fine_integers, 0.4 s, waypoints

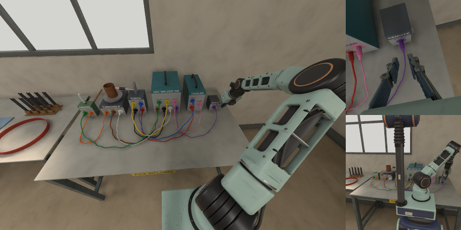R 624 -273 906, 43 1 -90, 3 -100 1, 27. Base. Head -4 46. Camera 0 129 1481, 69 -5 -72, -7 -100 0
62405,-27331,90571,-30612,-507,-6993,2744,0,0,0,-707,8022

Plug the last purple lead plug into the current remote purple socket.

54425,-26766,98571,-30630,-481,-6878,8239,57,4,10,-683,8015
